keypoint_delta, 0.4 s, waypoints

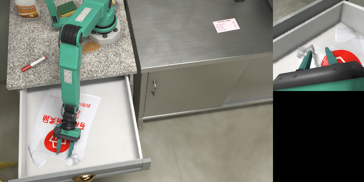R -299 1338 405, -19 67 -72, -97 -1 24, 44. Camera 1374, 2 88 48, 100 -2 0

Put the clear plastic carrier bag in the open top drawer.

R501488507519500495483500504
